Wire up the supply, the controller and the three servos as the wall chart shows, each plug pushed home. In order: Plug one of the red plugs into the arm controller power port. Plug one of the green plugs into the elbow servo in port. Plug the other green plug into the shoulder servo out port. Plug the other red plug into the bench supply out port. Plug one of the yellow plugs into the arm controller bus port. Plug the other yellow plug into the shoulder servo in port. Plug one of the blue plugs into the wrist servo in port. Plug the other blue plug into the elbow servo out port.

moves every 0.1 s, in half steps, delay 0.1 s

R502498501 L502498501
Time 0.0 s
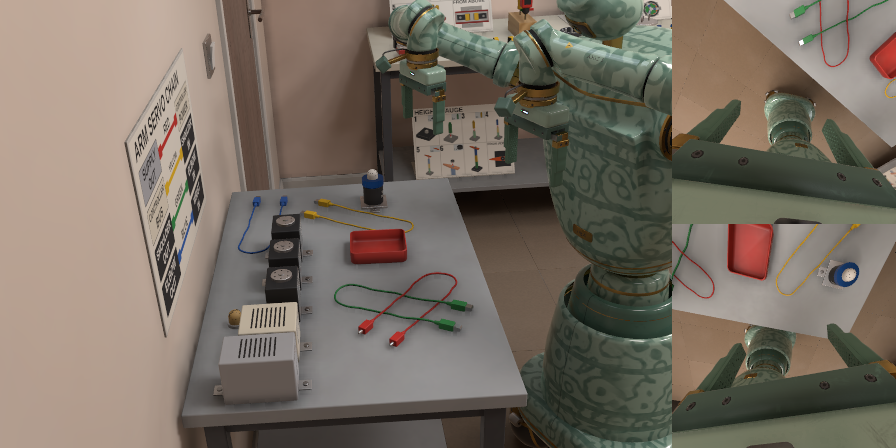C528 R539647633500600501455500590110e539611703 L577642552500600500455500589110e632597505

R502492501 L502492501e504486506
R504478502e510472503 L504478502e514462512
R505460503499500502500e517450506 L505460503499500502500e522440518
R505446503e522438506 L507446504e523432522
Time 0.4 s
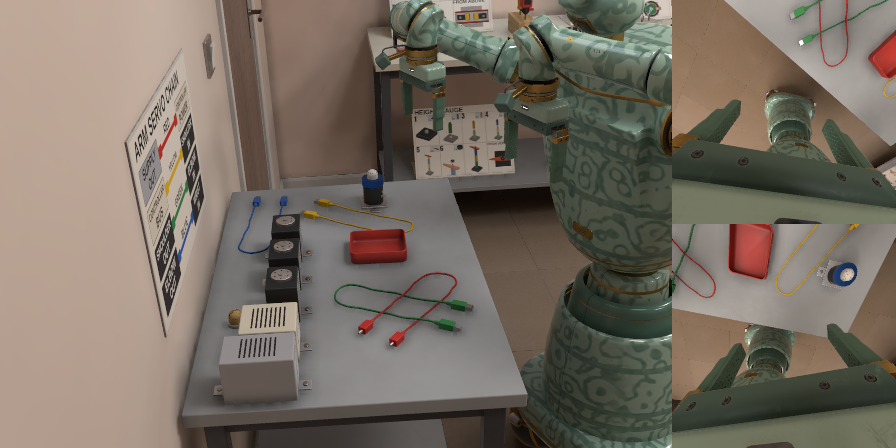C528 R539643633500600501456499590110e541606704 L578637552500600500455500589110e634590507

R504442502e520440501 L504442502e520434523
R498452499e516448499 L498452499e514444518
R498458499e515450501 L498458499e510448516
R498466499e513452500 L498466499e507452512
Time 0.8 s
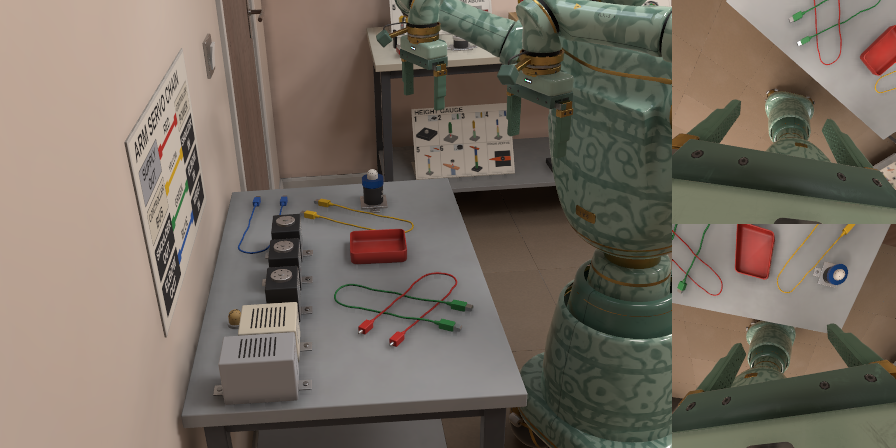C528 R539632633500600501456499590110e545594704 L578627552499600499455500589110e638577511

R500478500500500500500e509464500 L498480499500500500500e505464509
R498494499e504486502
Re502496501
R498500499
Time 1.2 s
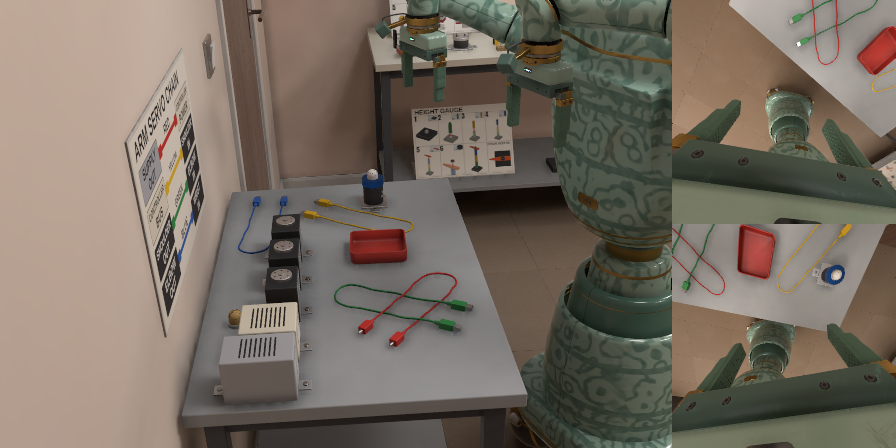C528 R539630633500600501456499590110e546589704 L577625552500600499455500589110e638573512

R502496501500500500500 L502496501500500500500
hold
B500500501
B502500503
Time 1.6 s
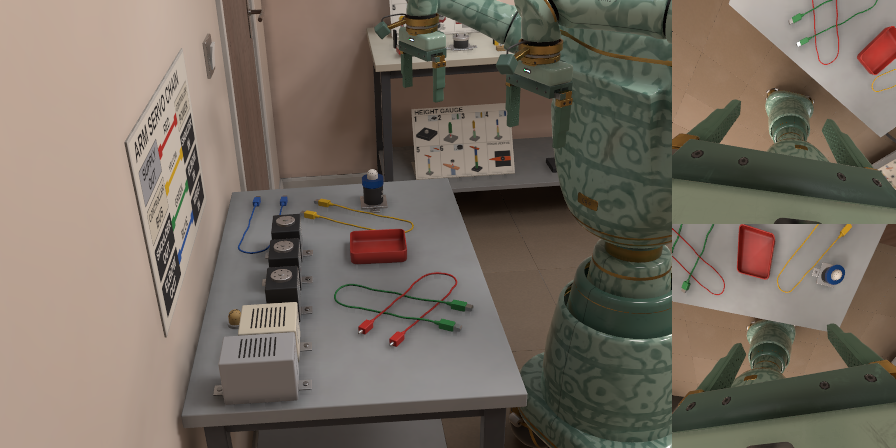C528 R539630633500600501455500590110e546589704 L577624552500600499455500589110e638573512

B505500507
B508501511
B510501515
B513501518
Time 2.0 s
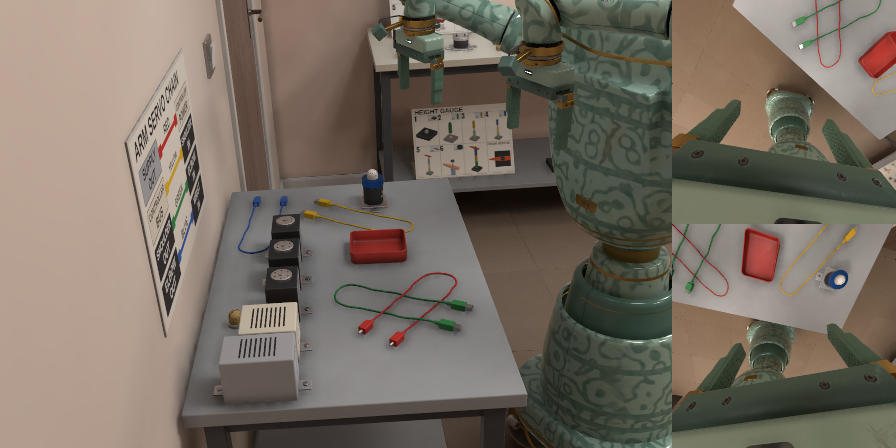C528 R537630628500600501453499588110e541589699 L577624548500600499453500588110e639573510

B515501521
B517502524
B519502528
B521502530
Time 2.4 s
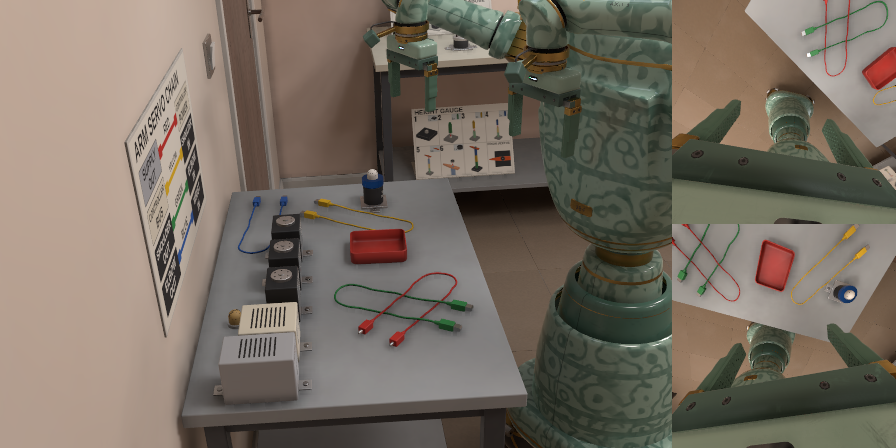C528 R531630616500600501447500585110e531589687 L577624539500600499447500585110e642573505

B523502532
B524502534
B525502536
B526503537
